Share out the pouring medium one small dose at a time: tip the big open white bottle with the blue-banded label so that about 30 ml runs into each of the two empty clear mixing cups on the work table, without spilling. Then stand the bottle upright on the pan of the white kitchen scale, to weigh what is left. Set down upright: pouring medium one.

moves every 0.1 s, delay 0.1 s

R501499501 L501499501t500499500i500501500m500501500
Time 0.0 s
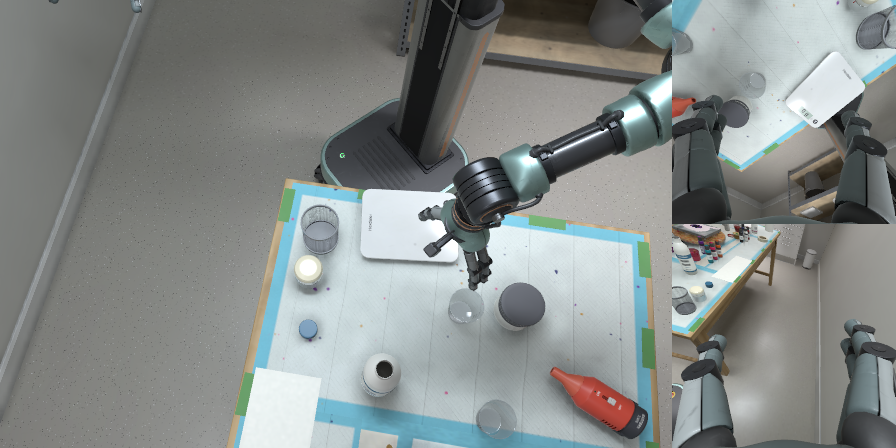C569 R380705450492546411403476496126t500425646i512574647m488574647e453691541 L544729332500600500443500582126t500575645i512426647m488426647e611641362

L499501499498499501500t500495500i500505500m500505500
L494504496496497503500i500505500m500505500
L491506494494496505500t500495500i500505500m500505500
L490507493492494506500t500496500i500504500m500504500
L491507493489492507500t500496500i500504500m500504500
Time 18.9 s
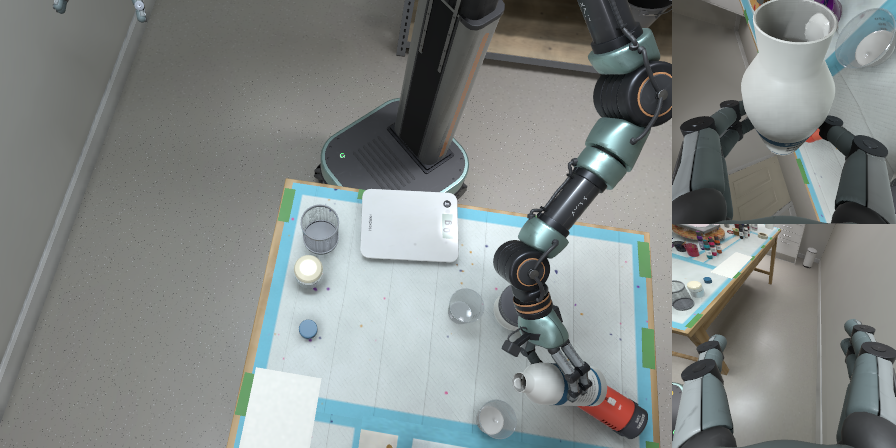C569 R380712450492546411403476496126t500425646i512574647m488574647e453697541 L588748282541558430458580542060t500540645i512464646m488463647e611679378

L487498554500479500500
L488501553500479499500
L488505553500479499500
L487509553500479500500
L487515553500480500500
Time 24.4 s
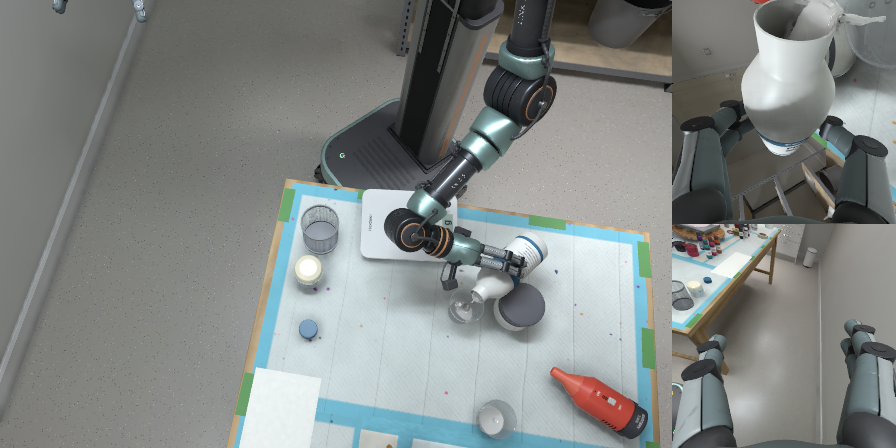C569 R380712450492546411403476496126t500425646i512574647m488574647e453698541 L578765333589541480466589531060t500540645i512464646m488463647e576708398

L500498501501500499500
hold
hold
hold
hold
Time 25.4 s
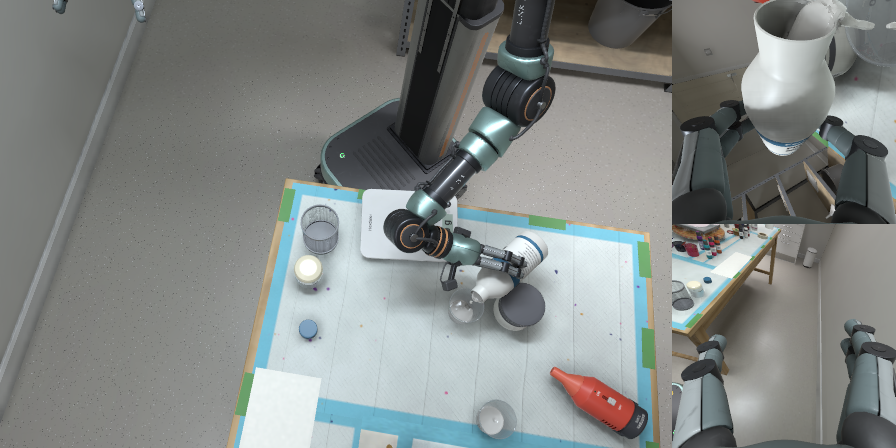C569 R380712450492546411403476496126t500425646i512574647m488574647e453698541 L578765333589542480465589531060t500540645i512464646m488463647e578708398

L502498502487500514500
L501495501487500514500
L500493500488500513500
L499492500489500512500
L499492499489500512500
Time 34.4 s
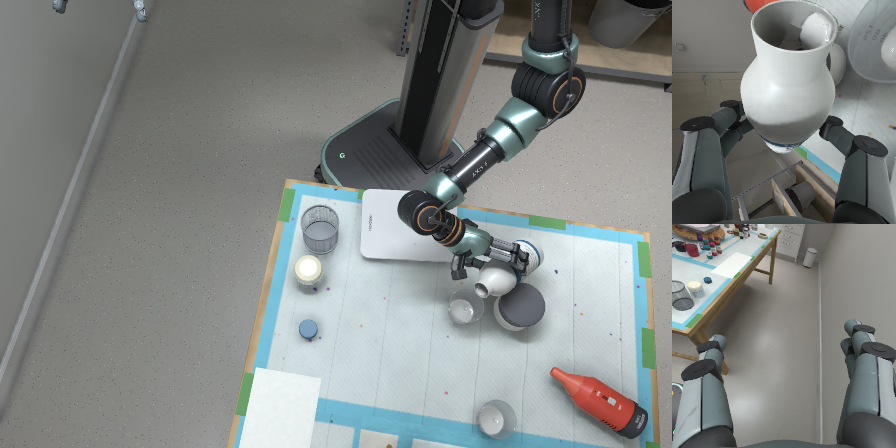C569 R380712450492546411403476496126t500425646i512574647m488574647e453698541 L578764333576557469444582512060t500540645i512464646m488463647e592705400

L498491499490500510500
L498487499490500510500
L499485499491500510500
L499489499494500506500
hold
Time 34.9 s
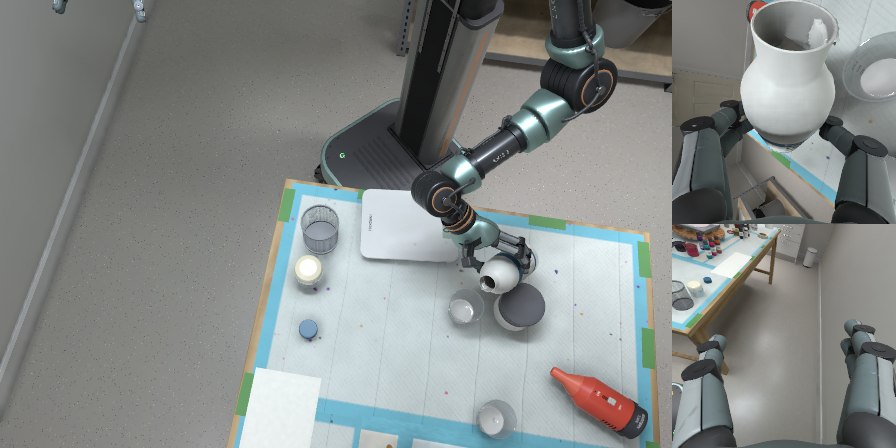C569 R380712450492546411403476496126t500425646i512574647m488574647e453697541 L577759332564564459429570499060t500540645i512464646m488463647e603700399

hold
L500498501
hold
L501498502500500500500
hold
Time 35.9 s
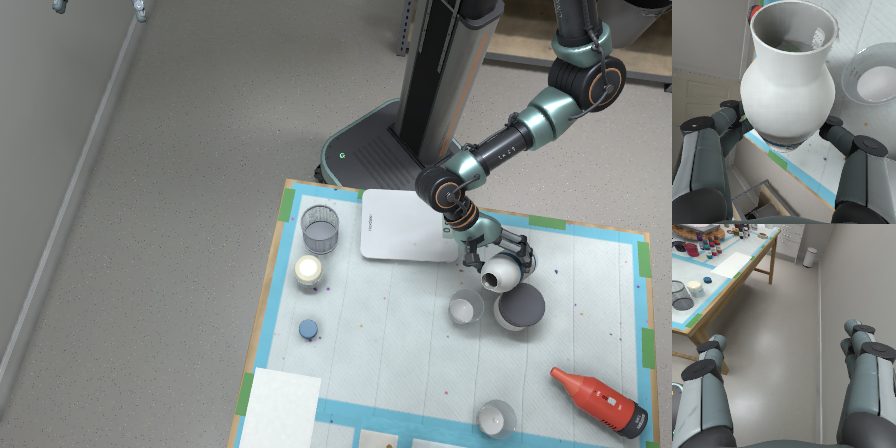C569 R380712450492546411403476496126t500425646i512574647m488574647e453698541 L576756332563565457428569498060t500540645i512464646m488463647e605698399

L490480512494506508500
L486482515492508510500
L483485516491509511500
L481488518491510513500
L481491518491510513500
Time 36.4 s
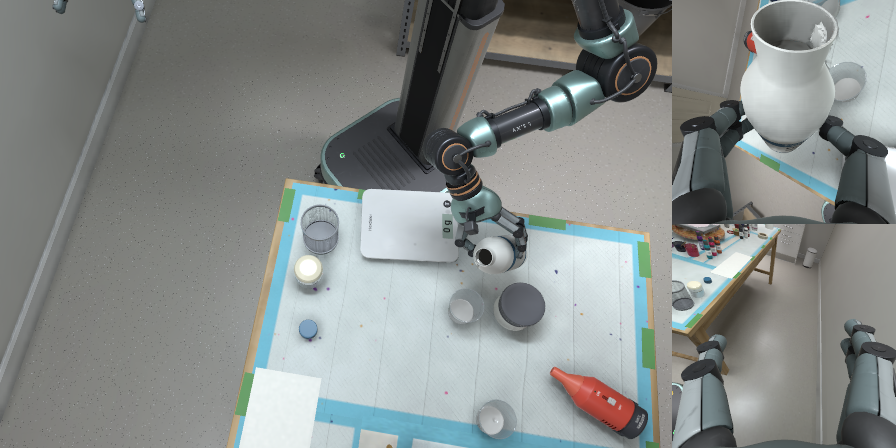C569 R380712450492546411403476496126t500425646i512574647m488574647e453698541 L568748338544568441417556501060t500540645i512464646m488463647e616693403

L481493518492511514500
L480495518492511514500
L481497519493511514500
L480499519494511515500
L479500520494512515500
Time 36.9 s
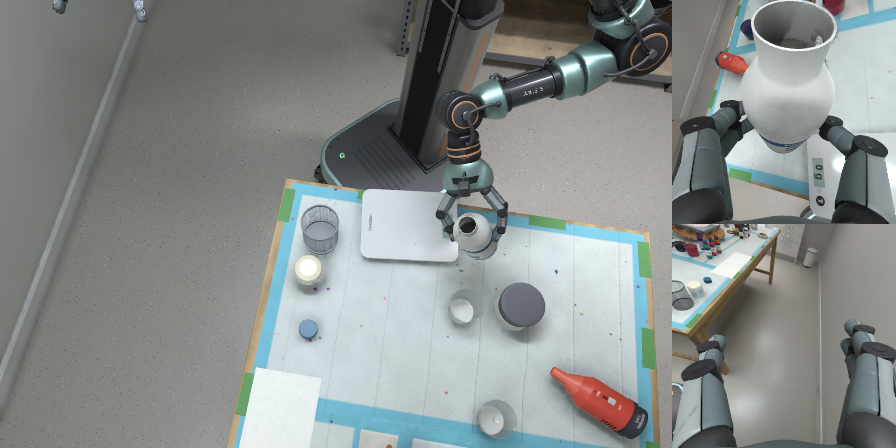C569 R380712450492546411403476496126t500425646i512574647m488574647e453698541 L557746347514566426407534512060t500540645i512464646m488463647e624690416

L478502520495512515500
L476504521496512515500
L474507522496512515500
L472513524497513514500
L471519525498514513500
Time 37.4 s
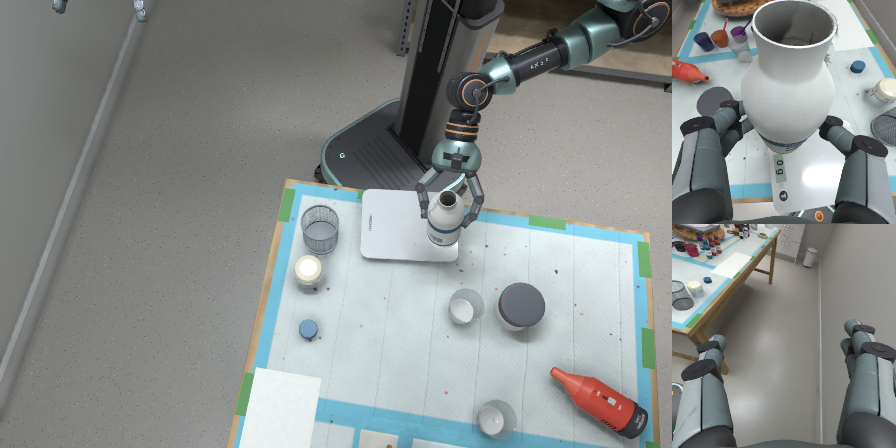C569 R380712450492546411403476496126t500425646i512574647m488574647e453698541 L544749357481560422405510530059t500540645i512464646m488463647e624691436

L472524523499512509500
L476528519500508504500
L481529514
L489527509500502501500
L495522505
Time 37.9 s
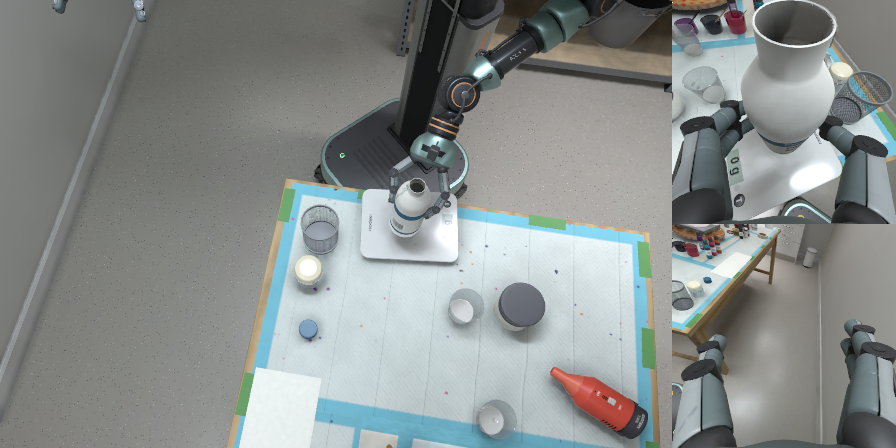C569 R380712450492546411403476496126t500425646i512574647m488574647e453698541 L531762367464556425410501544059t500540645i512464646m488463647e612697450

L499517503
L501511501
L501507501t500474494m500520496
L501503501
L501501501
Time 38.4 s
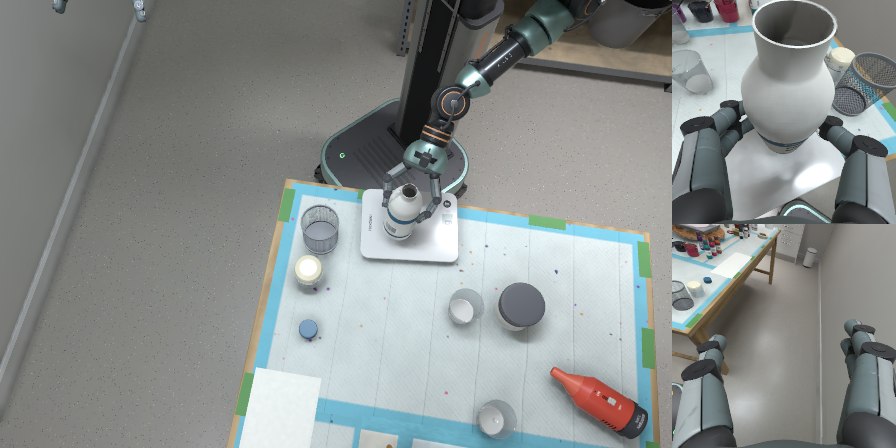C569 R380712450492546411403476496126t500425646i512574647m488574647e453697541 L530770368463556426410500544059t500540645i512464646m488463647e609699451

L502501501
hold
hold
hold
hold
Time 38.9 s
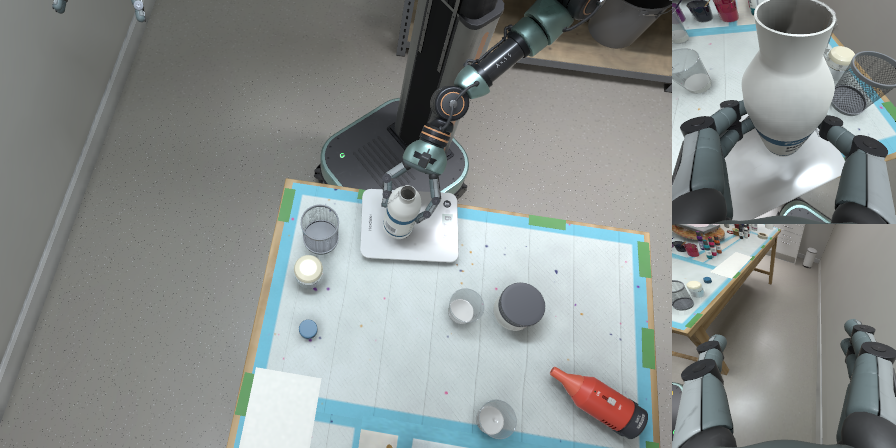C569 R380712450492546411403476496126t500425646i512574647m488574647e453697541 L530770368463556426410500544059t500540645i512464646m488463647e609699451

L502501500t500480496i500516497m500515497
Lt500493499i500505499m500505499
Lt500501500i500499500m500499500
Lt500502500i500498500m500498500
Lt500502500i500497500m500497500
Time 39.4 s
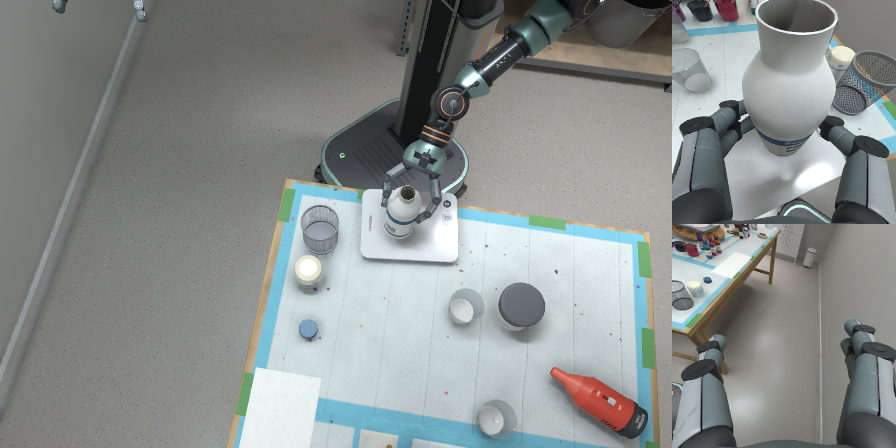C569 R380712450492546411403476496126t500425646i512574647m488574647e453698541 L530770368463556426410500544064t500542645i512462647m488461646e609699450

Lt500503500i500496500m500496500
Lt500507500i500491500m500492500
Lt500507500
Lt500503500
hold
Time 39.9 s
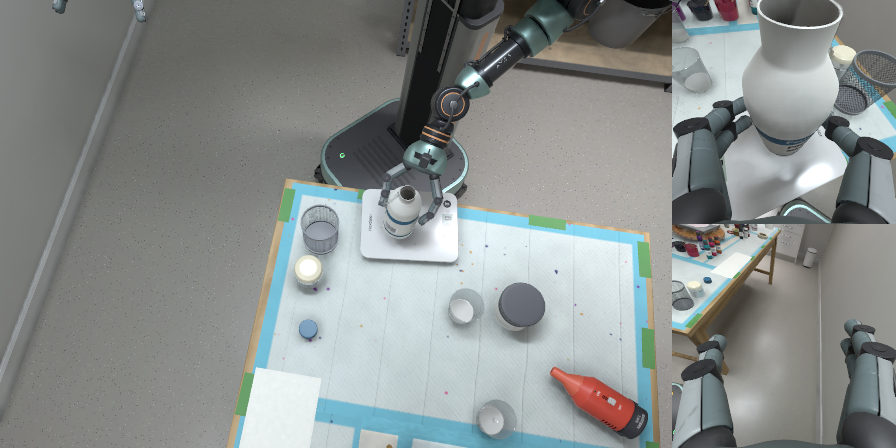C569 R380712450492546411403476496126t500425646i512574647m488574647e453698541 L530770368463556426410500544079t500550645i512454647m488454646e609699450

L501499501t500502500i500496500m500496500
L503496505t500511500i500488500m500488500
L505492510t500520500i500482500m500480500
L508488515t500523500i500477500m500482501
L510484520t500515500
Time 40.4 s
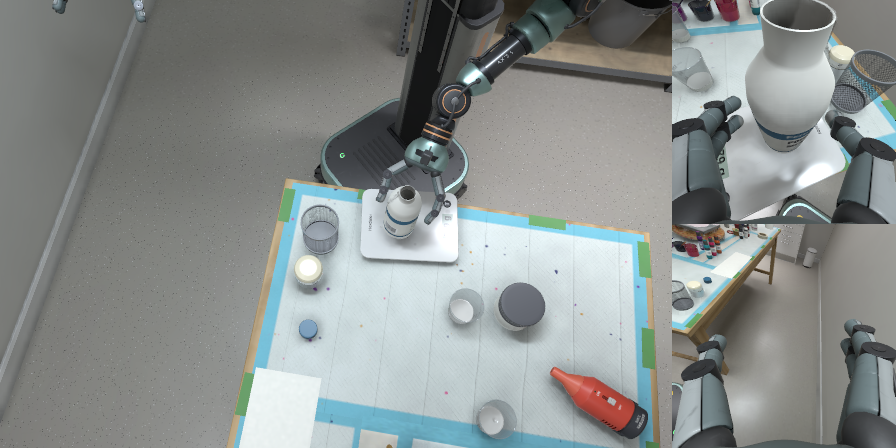C569 R380712450492546411403476496126t500425646i512574647m488574647e453698541 L531768371463556426410500544109t500564646i512438647m488438647e611696454

L513480525m500492500
L514478529i500499500
L514478529
L513481525
L511484521
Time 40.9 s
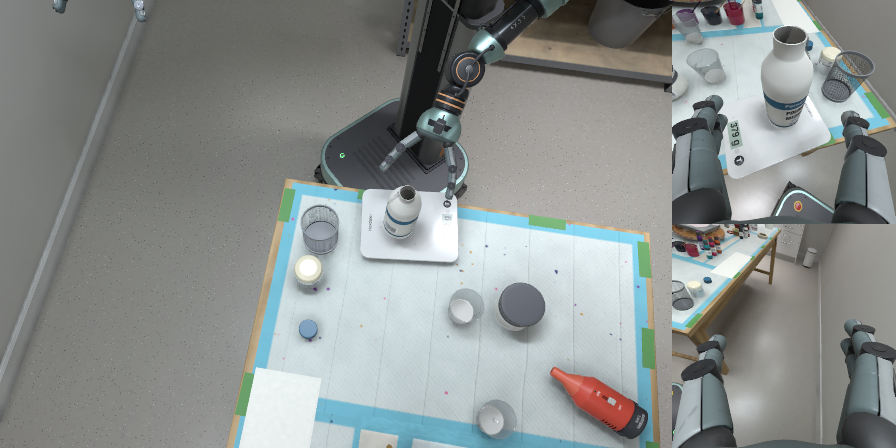C569 R380712450492546411403476496126t500425646i512574647m488574647e453698541 L538758384463556426410500544126t500575646i512426647m488426647e614684470

L508488515
L505493509
hold
hold
hold
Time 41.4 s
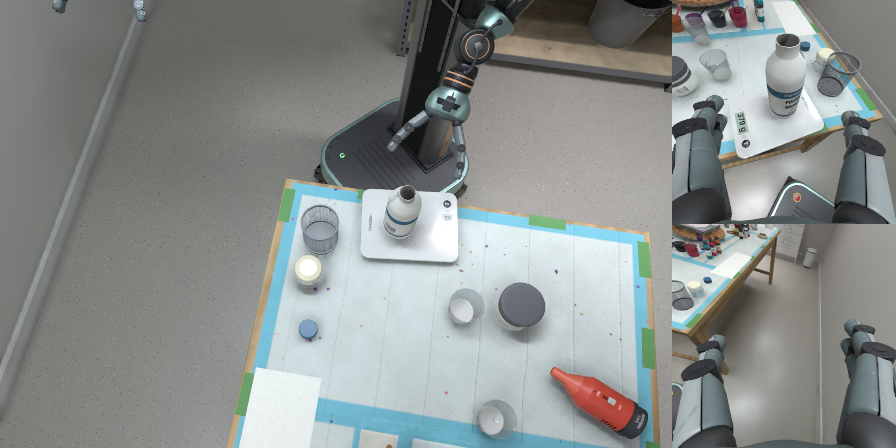C569 R380712450492546411403476496126t500425646i512574647m488574647e453698541 L541754390463556426410500544126t500575646i512426647m488426647e614679476

hold
hold
L501501499
hold
hold
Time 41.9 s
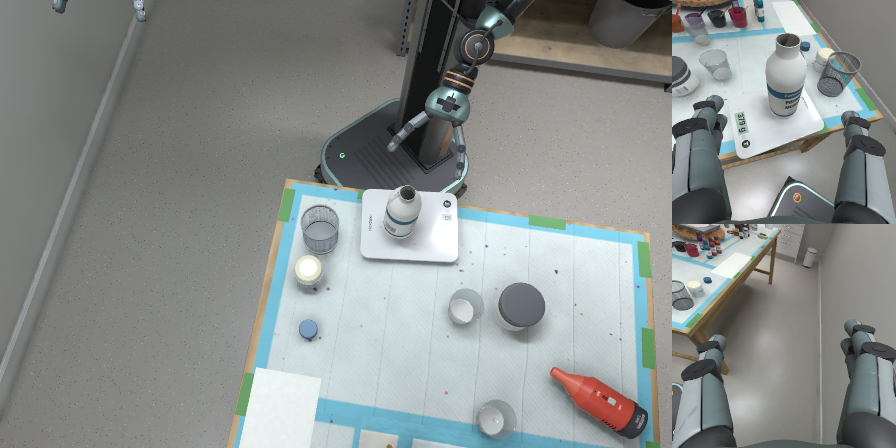C569 R380712450492546411403476496126t500425646i512574647m488574647e453698541 L541754389463556426410500544126t500575646i512426647m488426647e614680476

hold
hold
hold
hold
hold
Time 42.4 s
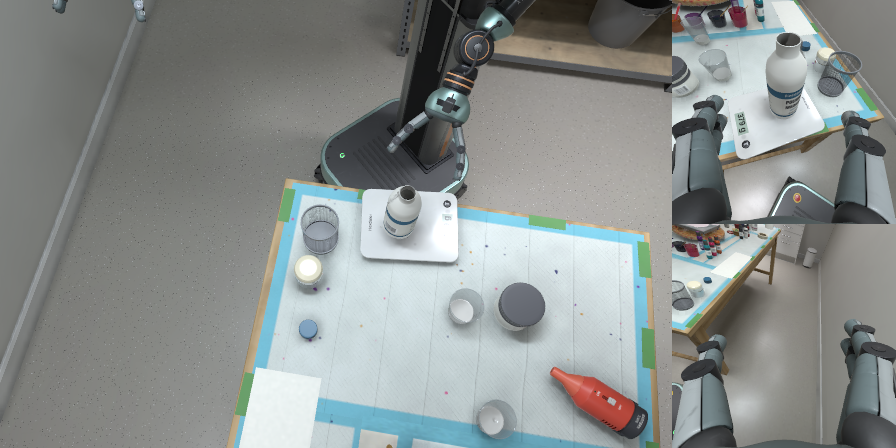C569 R380712450492546411403476496126t500425646i512574647m488574647e453698541 L541755389463556426410500544126t500575646i512426647m488426647e614680476

hold
hold
hold
hold
hold
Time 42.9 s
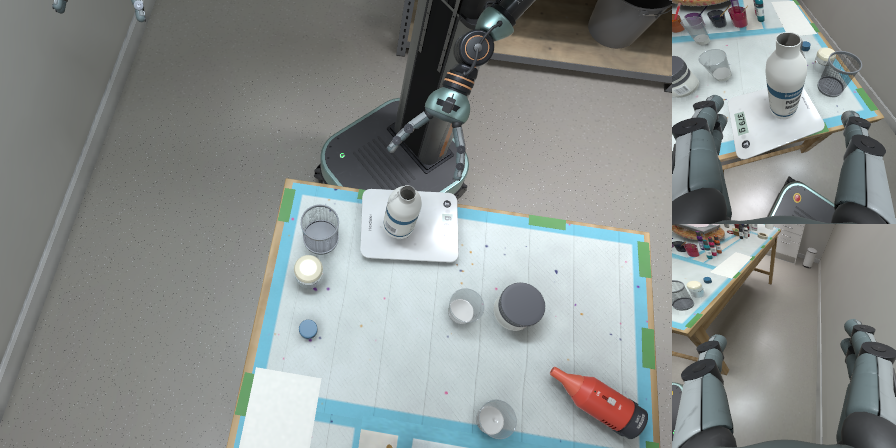C569 R380712450492546411403476496126t500425646i512574647m488574647e453698541 L541755389463556426410500544126t500575646i512426647m488426647e614680476

hold
hold
hold
hold
hold
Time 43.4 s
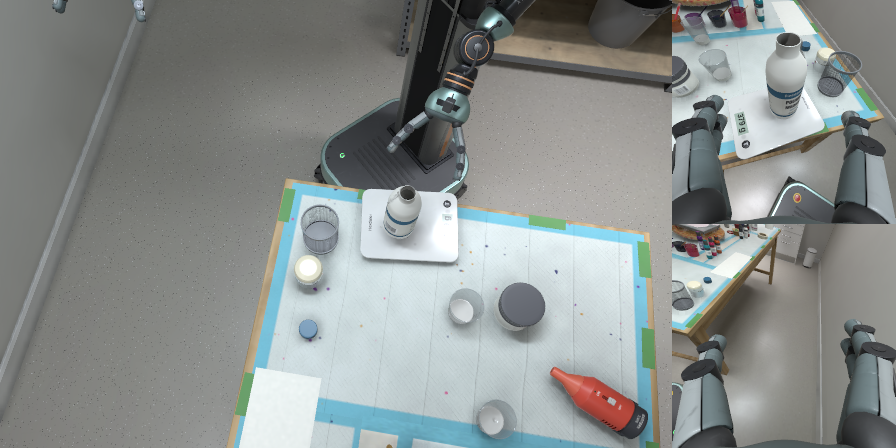C569 R380712450492546411403476496126t500425646i512574647m488574647e453698541 L541755389463556426410500544126t500575646i512426647m488426647e614680476

done
